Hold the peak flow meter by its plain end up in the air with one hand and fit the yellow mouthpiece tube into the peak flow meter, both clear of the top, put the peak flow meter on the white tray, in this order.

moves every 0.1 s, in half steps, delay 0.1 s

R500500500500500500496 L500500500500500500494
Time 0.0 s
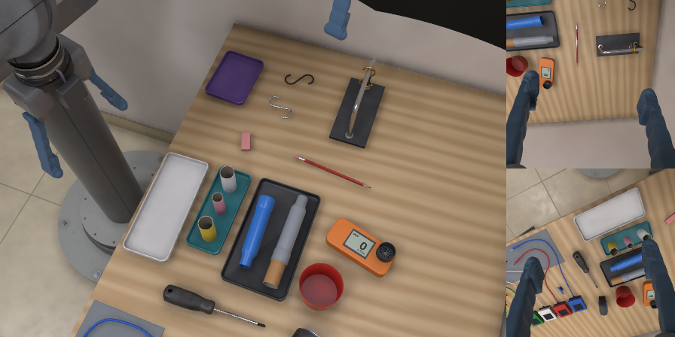C562 R434665351500600500558500581124e369614300 L536644394500600500558500581124e500607464

R504508499500502500500 L500512490499500498500
R510520498500506500488 L499528474498500497484
R522540497500510500500 L500554451495500493500
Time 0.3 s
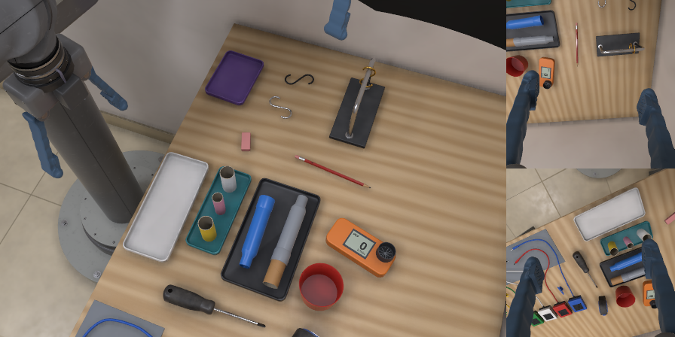C562 R434665351500600500559500581119e370614300 L536645393500600500558500582124e500608463

R533558494500514500491 L501576431493500490475
R541572493500516500500 L502592418492500488500
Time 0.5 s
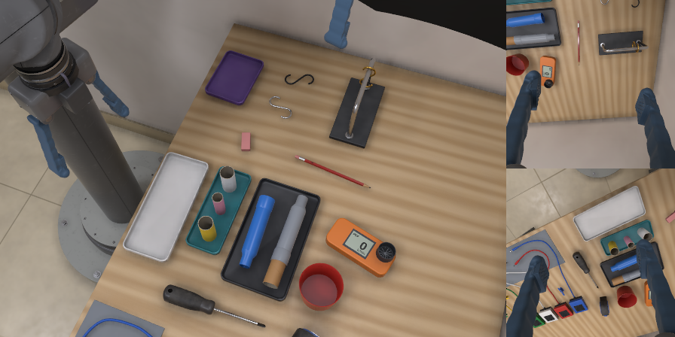C562 R436668351500600500561500579107e371617300 L536649389502600499558500582101e502611461

R546580490500520500491 L501602414491500487493
R549584490500520500500 L501608414490500485500
